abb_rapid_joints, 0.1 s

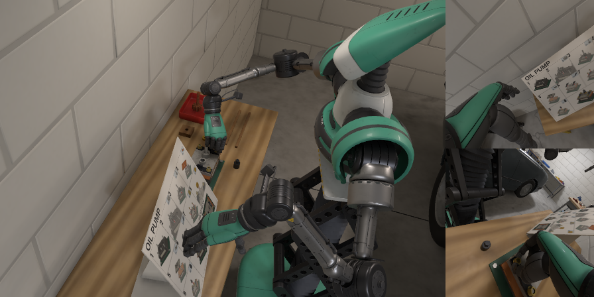R joints 50 47 -62 94 99 -77 -75, 404 -135 88, -1 -1 -100, -36 93 -1, 2, tips 16 35 123, 16 59 125, 7 44 68, -10 40 61, -21 40 55. L joints 2 57 41 118 66 -101 4, 372 465 343, 0 0 -100, -100 0 0, 96, tips 15 12 123, 21 -106 124, 4 -106 125, -13 -107 122, -28 -104 102. Torso joints 370. Base. Camera 390 1023 1132, 0 -74 -67, -99 -9 11
T_ROB_R: MoveAbsJ [50.5,47.1,-62.4,93.6,98.8,-76.7,-75.3], vmax, fine, tool0;
T_ROB_R: g_MoveTo 1.8;
T_ROB_R: Set_thumb [15.9,34.8,123.5];
T_ROB_R: Set_index [16.3,59.1,124.8];
T_ROB_R: Set_middle [6.6,44.1,68.5];
T_ROB_R: Set_ring [-10.1,40.1,61.0];
T_ROB_R: Set_little [-21.1,40.2,55.1];
T_ROB_L: MoveAbsJ [1.7,56.5,41.1,117.7,66.1,-101.2,3.8], vmax, fine, tool0;
T_ROB_L: g_MoveTo 96.0;
T_ROB_L: Set_thumb [15.0,12.0,123.1];
T_ROB_L: Set_index [21.1,-105.6,124.2];
T_ROB_L: Set_middle [4.0,-106.2,125.3];
T_ROB_L: Set_ring [-12.6,-106.9,121.5];
T_ROB_L: Set_little [-28.1,-104.4,102.2];
Set_torso [370.1];
Set_base [0.0,0.0,0.0];

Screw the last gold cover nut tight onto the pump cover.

T_ROB_R: MoveAbsJ [46.3,52.8,-60.5,101.1,94.7,-65.1,-59.1], vmax, fine, tool0;
T_ROB_R: g_MoveTo 0.0;
T_ROB_R: Set_thumb [15.9,36.8,123.5];
T_ROB_R: Set_index [16.3,58.1,124.8];
T_ROB_R: Set_middle [6.6,44.1,69.5];
T_ROB_R: Set_ring [-10.1,40.1,62.0];
T_ROB_R: Set_little [-20.5,40.4,55.1];
T_ROB_L: MoveAbsJ [1.7,56.6,40.9,117.5,66.1,-101.1,3.9], vmax, fine, tool0;
